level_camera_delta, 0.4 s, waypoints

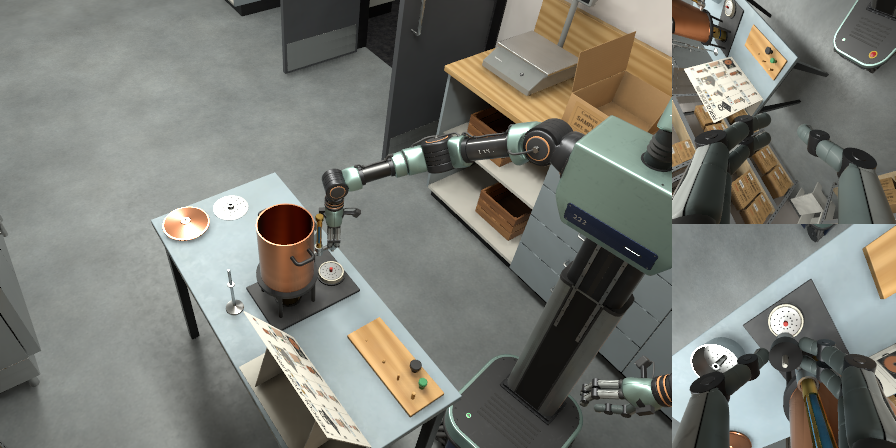R 35 1382 1241, 0 100 0, 5 0 -100, 32, tips 0 -25 145, 12 24 147, -12 25 147. L 597 1155 573, -52 82 24, 79 57 -22, 28, tips 0 23 145, 12 -22 147, -12 -22 146. Base. Camera 2363, 2 73 69, 100 -3 0

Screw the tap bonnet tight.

R499500500500401500505t500499500i500501500m500501500 L500500500500500500501t500500500i500500500m500500500 B500500500
